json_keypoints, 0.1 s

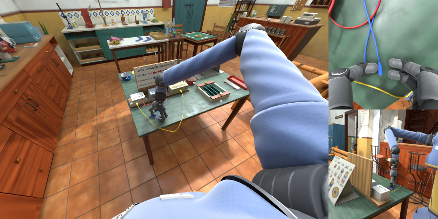R 721 -109 5, 10 12 -99, -68 -72 -15, 23, tips 0 -24 158, 15 22 159, -15 22 160. Base. Camera 135 -25 706, 67 -17 -72, -24 -97 0
{"arm": {"points": [708.4, -123.3, 123.7, 735.3, -93.9, 8.5, 705.9, -124.8, 1.8], "thumb": [0.0, -23.6, 158.4], "index": [15.2, 22.0, 159.4], "middle": [-15.2, 22.1, 159.6]}, "base": [0.0, 0.0, 0.000]}

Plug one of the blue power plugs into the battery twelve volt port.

{"arm": {"points": [712.4, -118.9, 122.4, 730.6, -98.9, 3.5, 700.7, -130.4, 1.5], "thumb": [0.0, -24.0, 158.2], "index": [15.2, 21.9, 159.8], "middle": [-15.2, 22.4, 159.7]}, "base": [-0.1, 0.0, -0.001]}
